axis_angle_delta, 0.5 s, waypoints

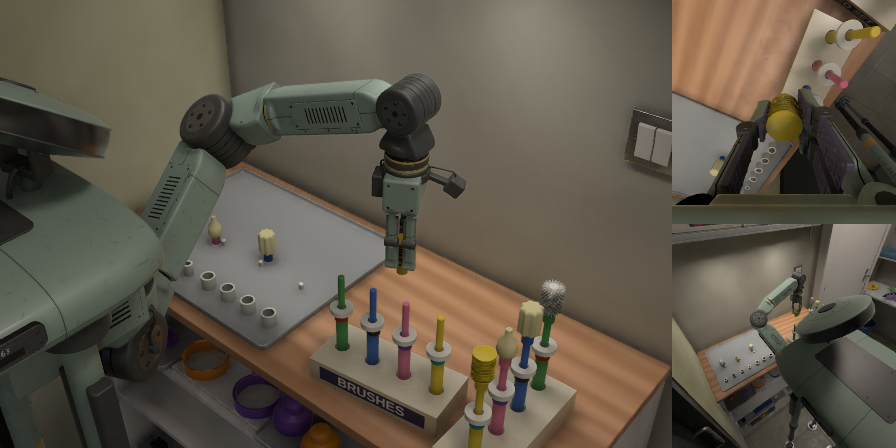R 585 -247 230, 0 1 -100, -88 -47 0, 29. Base. Camera -240 -874 993, 60 56 -57, 67 -74 -2

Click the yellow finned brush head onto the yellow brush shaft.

position: -4.0 -9.8 1.5; rotation: -0.86 -0.50 -0.08 0.4; gripper: 0.0
base: 0.0 0.0 0.0
